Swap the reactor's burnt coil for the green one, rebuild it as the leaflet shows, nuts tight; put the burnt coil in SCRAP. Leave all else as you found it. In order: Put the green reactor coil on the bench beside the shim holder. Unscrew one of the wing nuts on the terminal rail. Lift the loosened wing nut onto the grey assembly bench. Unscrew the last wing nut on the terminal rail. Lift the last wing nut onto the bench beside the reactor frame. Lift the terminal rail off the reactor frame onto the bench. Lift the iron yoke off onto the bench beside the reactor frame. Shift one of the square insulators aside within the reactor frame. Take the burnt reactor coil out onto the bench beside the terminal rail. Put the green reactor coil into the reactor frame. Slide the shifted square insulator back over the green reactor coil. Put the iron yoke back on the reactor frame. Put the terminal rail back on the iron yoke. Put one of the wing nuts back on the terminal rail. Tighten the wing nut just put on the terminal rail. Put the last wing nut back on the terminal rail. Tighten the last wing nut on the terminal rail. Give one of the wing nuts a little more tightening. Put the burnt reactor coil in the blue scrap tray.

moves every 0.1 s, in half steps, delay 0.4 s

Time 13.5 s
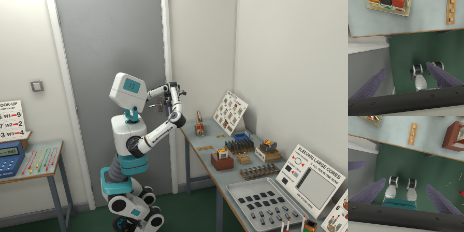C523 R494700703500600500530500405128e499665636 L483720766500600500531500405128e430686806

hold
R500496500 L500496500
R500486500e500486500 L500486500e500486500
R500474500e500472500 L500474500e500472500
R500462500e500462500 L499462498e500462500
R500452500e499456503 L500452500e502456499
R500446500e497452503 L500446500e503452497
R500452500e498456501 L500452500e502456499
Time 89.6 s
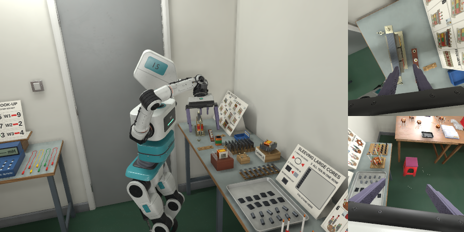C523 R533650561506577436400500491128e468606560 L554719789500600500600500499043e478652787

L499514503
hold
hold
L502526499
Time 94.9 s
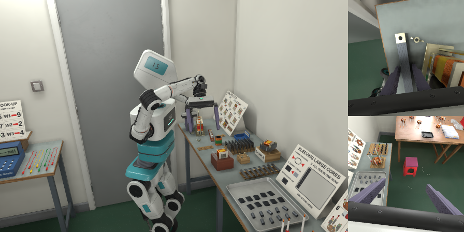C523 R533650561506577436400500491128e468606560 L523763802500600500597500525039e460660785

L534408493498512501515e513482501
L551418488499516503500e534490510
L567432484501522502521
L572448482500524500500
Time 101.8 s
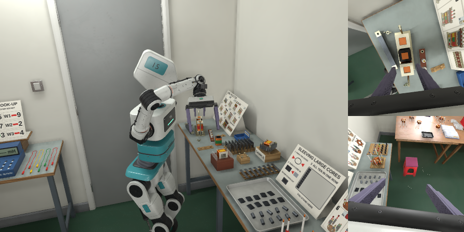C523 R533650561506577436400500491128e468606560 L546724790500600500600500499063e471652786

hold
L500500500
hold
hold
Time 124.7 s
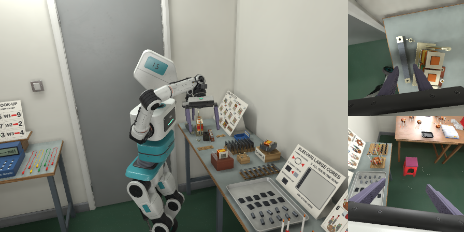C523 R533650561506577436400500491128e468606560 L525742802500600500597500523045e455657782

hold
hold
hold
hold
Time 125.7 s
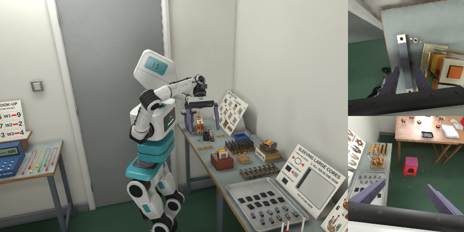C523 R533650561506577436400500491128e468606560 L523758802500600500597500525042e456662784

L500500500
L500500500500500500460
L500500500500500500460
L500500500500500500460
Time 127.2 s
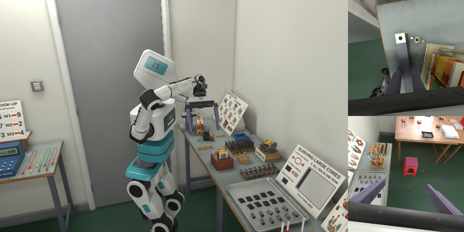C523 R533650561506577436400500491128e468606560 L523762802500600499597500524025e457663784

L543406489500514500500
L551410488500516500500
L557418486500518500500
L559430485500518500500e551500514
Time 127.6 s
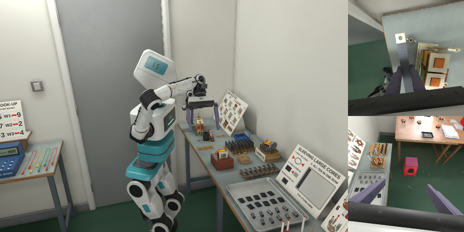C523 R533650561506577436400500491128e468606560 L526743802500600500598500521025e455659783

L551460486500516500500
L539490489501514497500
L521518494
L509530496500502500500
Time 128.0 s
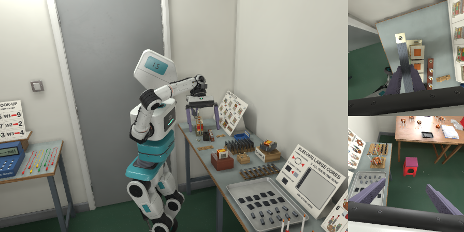C523 R533650561506577436400500491128e468606560 L537724799499600500600501509025e463655785

L502520499
hold
hold
hold
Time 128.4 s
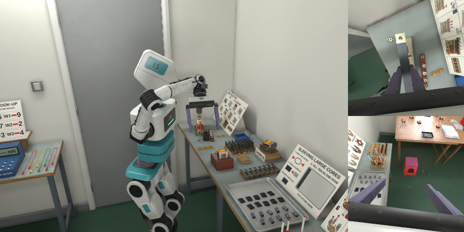C523 R533650561506577436400500491128e468606560 L545722797500600500600500499025e471656787

hold
hold
L499502498500502500500
L501510497
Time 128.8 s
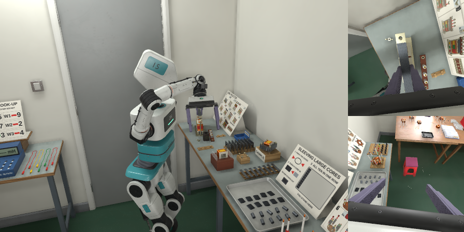C523 R533650561506577436400500491128e468606560 L546725797499600500600501499025e472656787

L502512499
L500512500
L499514498
L499518498
L499520498
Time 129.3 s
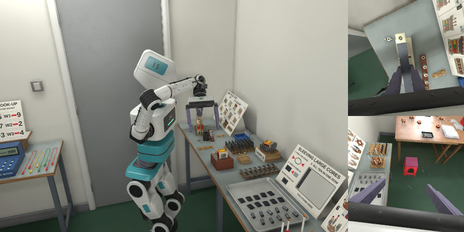C523 R533650561506577436400500491128e468606560 L546727797499600500600501498025e472656787

L499518498
L499512498
L500506500
hold
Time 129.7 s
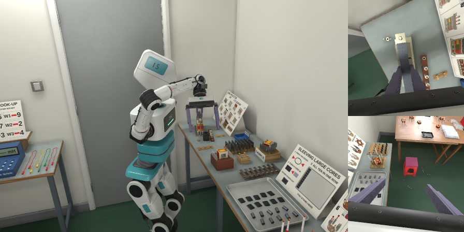C523 R533650561506577436400500491128e468606560 L546732797499600500600501498025e472657788

hold
hold
L500500500502500499514
hold
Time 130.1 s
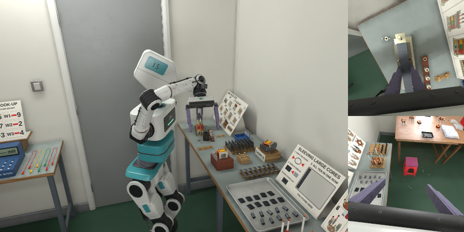C523 R533650561506577436400500491128e468606560 L546736797499600500600501498025e473657788

L497500499500500500500
hold
hold
L500500500
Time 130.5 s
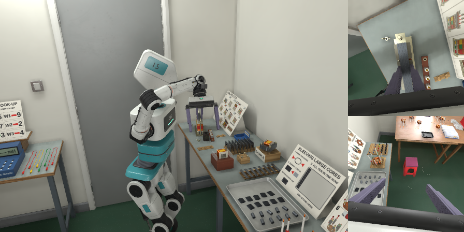C523 R533650561506577436400500491128e468606560 L546736797500600500600500498025e473657788

hold
hold
hold
L500470500
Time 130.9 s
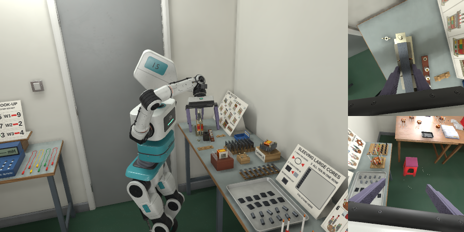C523 R533650561506577436400500491128e468606560 L546736797500600500600500498039e472657788

L502438499e497496499
L508418493e500498500
L516420481500500500503
L535456463
L548500449500500500505
L555538444
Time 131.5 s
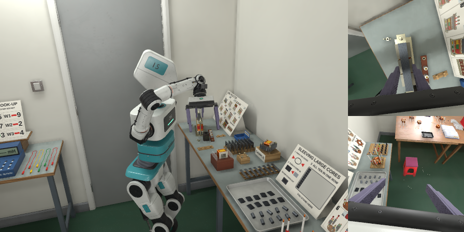C523 R533650561506577436400500491128e468606560 L546729797500600500600500498039e472657788

L553560444
L550572448
L545578452
L537586462
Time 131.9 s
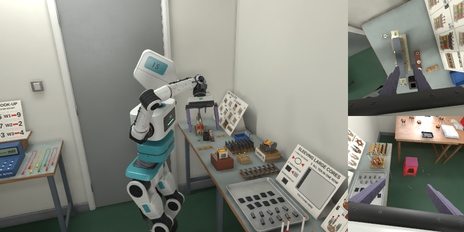C523 R533650561506577436400500491128e468606560 L553719790500600500600500498044e478656788

L528590472499498498503
L515580483
L508564493
L503536497
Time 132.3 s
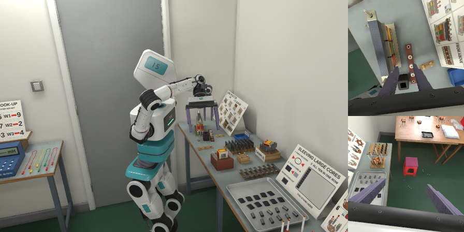C523 R533650561506577436400500491128e468606560 L564734778499600500600501498044e490659789

L500512500
hold
hold
hold
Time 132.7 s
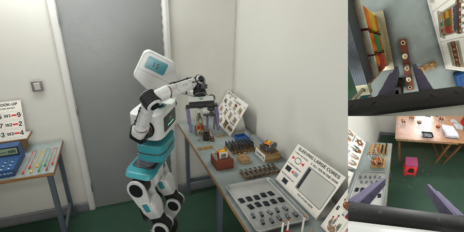C523 R533650561506577436400500491128e468606560 L568752774500600500600500499047e498662788

hold
L500522500
L500544500
L502550499
L502544499
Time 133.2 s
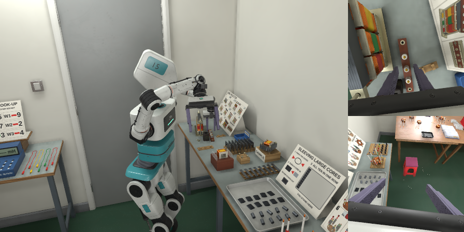C523 R533650561506577436400500491128e468606560 L568753774500600500600500499047e498662788

L500526500500500500500
hold
hold
L498500501500500500460
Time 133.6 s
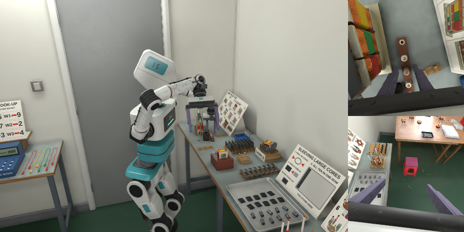C523 R533650561506577436400500491128e468606560 L568761774500600500600500499047e501663788

L500500500500500500460
L500500500500500500460
hold
L500500500500500500461
hold
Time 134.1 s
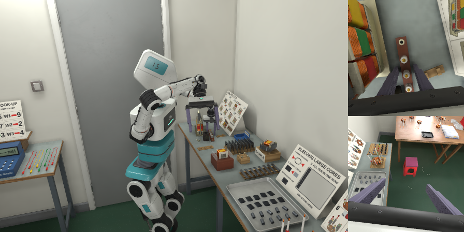C523 R533650561506577436400500491128e468606560 L568764774500600500600500499047e502664788

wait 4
L500476500
L500450500e478496504
L499430503e472494505
L497420503e474492504
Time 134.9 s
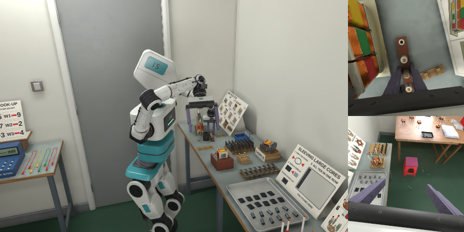C523 R533650561506577436400500491128e468606560 L568764774500600500600500499029e502664788

L493416509e475494503
L487418516e471490503
L479422523e467490502
L473426530
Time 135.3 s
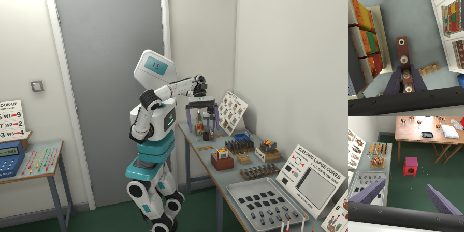C523 R533650561506577436400500491128e468606560 L568755774500600500600500499029e498663788

L465432537
L460440546
L456448552
L453452555
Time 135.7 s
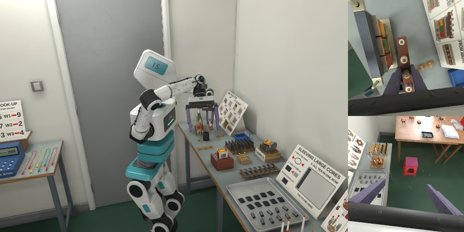C523 R533650561506577436400500491128e468606560 L565737778500600500600500499029e491661789

L453458555
L458466551
L468486539
L479508523
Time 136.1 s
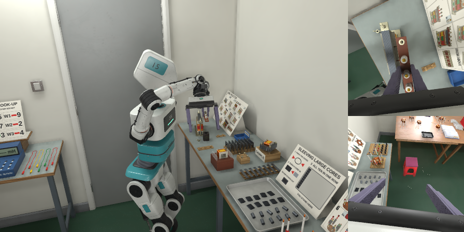C523 R533650561506577436400500491128e468606560 L557724787500600500600500499029e481658789

L488522513
L496524506
L498516501
hold
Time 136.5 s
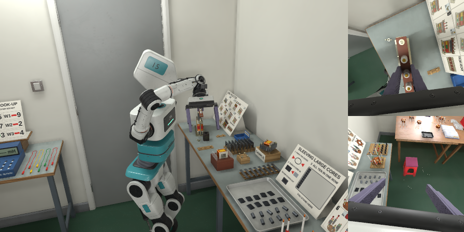C523 R533650561506577436400500491128e468606560 L547717798500600500600500499029e473655788

hold
hold
L502500499
L502504499500502500500
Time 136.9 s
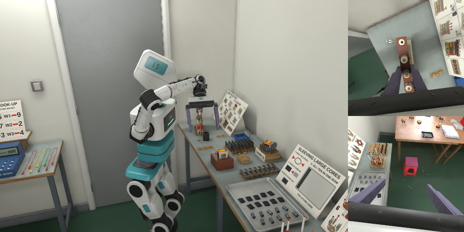C523 R533650561506577436400500491128e468606560 L546721799500600500600500499029e472656787

L502508499
L500510500
L500512500
L500514500
L501514502
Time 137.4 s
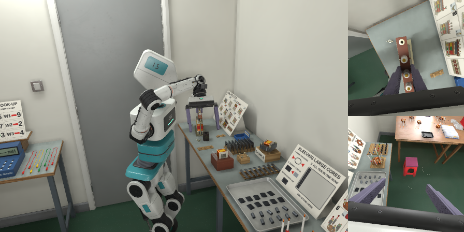C523 R533650561506577436400500491128e468606560 L546722799500600500600500499029e472656787

L501514502
L500512500e501510502
L500512500
L500510500
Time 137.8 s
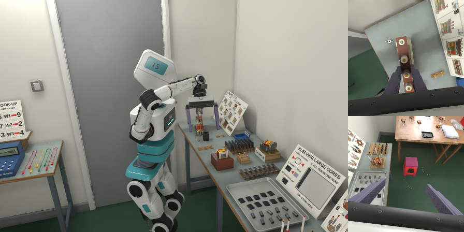C523 R533650561506577436400500491128e468606560 L546725799500600500600500498029e472656787

L500508500
hold
L500502500
hold
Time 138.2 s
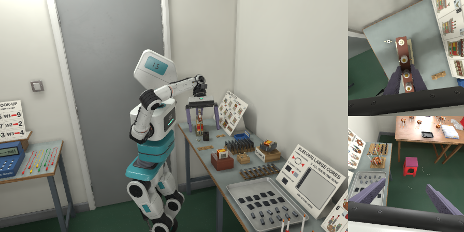C523 R533650561506577436400500491128e468606560 L546728800500600500600500498029e472657788

hold
L500494500
L500488500
L500484500
L500482500
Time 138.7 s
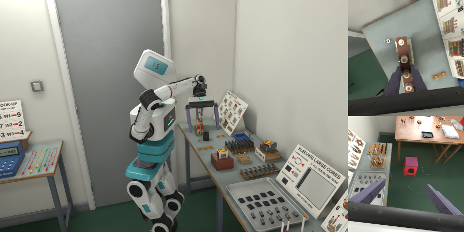C523 R533650561506577436400500491128e468606560 L546729799500600499600500498029e472658788

L500484500
L500488500
hold
hold
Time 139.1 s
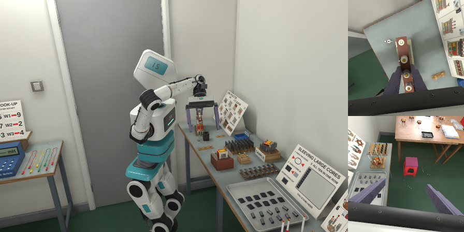C523 R533650561506577436400500491128e468606560 L546726799500600500600500498029e472657788

L500504500
L500510500
L500512500
L500512500
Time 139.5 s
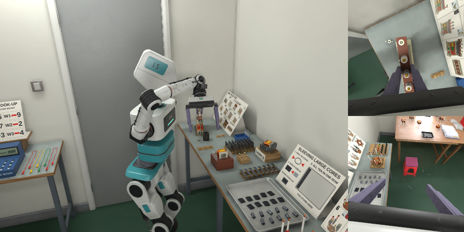C523 R533650561506577436400500491128e468606560 L546724799500600500600500498029e472657788

L500514500
L500514500
L500508500
hold
